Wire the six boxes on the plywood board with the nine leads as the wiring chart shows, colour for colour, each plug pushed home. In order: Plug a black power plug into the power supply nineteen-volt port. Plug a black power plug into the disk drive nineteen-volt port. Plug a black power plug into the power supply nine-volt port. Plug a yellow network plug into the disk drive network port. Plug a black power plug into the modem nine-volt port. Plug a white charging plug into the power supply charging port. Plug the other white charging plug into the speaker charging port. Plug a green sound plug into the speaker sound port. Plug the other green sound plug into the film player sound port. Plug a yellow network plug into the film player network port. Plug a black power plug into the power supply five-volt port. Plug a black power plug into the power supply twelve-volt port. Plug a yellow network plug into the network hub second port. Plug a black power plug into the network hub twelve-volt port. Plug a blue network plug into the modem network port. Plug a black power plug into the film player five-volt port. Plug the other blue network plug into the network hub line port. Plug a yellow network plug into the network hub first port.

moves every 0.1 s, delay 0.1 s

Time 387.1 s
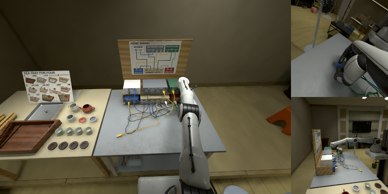C542 R599697410516598491522488403002t524548655i526581656m509562597r486558585l469557578e557617347 E498542

Rm500500498r499501499
hold
R500499498501500500500t501503499
R500500497506503498500t501504499i501497499r500501499l500501499
R499501497511506496500m500501499
R498500497513508495500r500501498
R498498496514508495500t500504498i500496499m500501498l501500499
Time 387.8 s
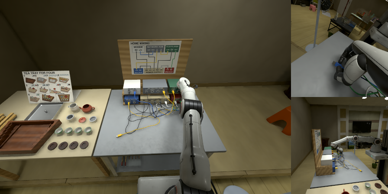C542 R599697409520598498517495402002t524548655i526581656m510562595r486560584l469558576e557606345 E498542

R498498496514509494500r500500498l501500498
R498498497512508494500m500500498
R499498498507505497500t501505498i501496498r500501498
Rt501506498i501495498m500500498l500501499
Rr499501498l500501499
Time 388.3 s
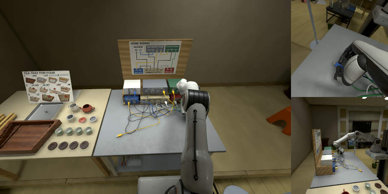C542 R599697409531594516504515401002t524548655i526580657m510563592r486560582l470558574e556589341 E498542

Rm500501498l500501499
R500499498
R500500498
R500500498
R500500498
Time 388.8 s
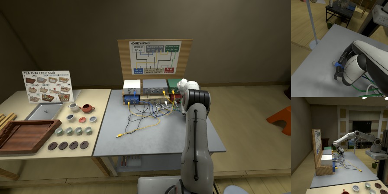C542 R599697409530594516503515401003t524548655i526580657m510564590r485560580l469559573e556588340 E498542

R500500498
hold
hold
R500501499
R500502498501500500500
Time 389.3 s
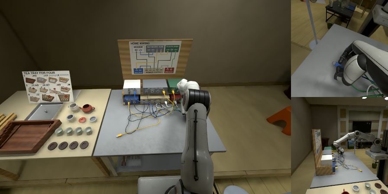C542 R599697409530594516503515401003t524548655i526580657m510564590r485560580l469559573e556588340 E498542

R500503497m500499501
R500503497501500500500t500505498m500499502r500500501l501499501
R500503497501500500500i501496498
R500503496501500500500m500500502r500500502l501499502
R500503496501500500500
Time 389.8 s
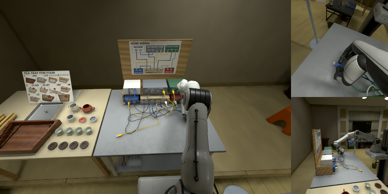C542 R599698408530594518503518402003t525548655i526580657m510563591r485560581l469559574e556586340 E498542

R500502496501500500500r500500501
R500502497m500500501
R500502496501500500500
R500502496
R500503496501500500500
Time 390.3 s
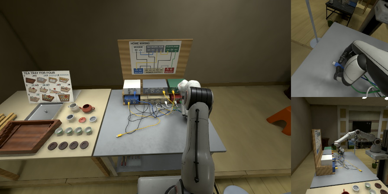C542 R599698408530593520503520402003t525548655i526580657m510563593r486560583l469558575e556584338 E498542

hold
R500502497
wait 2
R500502497499500500500r500500501
R500502498494502500500t500507498i501495498m500500499r500500499
R500502500488504500500m500500498r500501498l500500499
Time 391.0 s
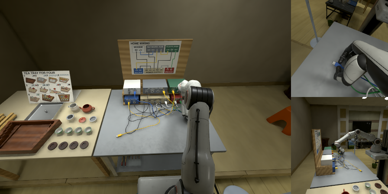C542 R599698407530593520503520402003t525548655i526580657m510563593r486560583l469558575e556585339 E498542

R500502502485506499500m500500497r500501497l500501498
R500503501486506499500l500501498
R500504499492504500500
Rm500501499
Rt500505498i500497498m499500503r500499502l501499502
